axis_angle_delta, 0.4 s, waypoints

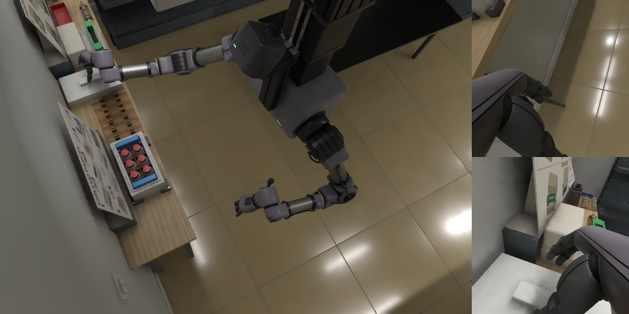R 559 -699 982, 42 -6 -91, -12 -99 1, 80, tips 15 -1 124, 25 93 126, 5 94 125, -11 40 66, -27 37 59. L 241 204 872, -22 25 -94, -67 66 33, 96, tips 15 12 123, 26 -105 124, 5 -106 125, -16 -106 122, -40 -102 103. Base. Camera 597 415 2369, -26 -27 -93, -83 55 7

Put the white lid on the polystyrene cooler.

right position: 0.0 0.0 -1.2; rotation: -0.64 -0.45 -0.62 0.6; gripper: 5.1; thumb: 0.0 1.4 0.0; index: -0.1 -1.2 0.0; middle: 0.0 -1.4 0.0; ring: 0.0 0.0 0.0; little: 0.0 0.0 0.0
left rotation: -0.68 0.73 -0.10 0.5; thumb: 0.0 0.0 0.0; index: 0.0 0.0 0.0; middle: 0.0 0.0 0.0
base: 0.0 0.0 0.0
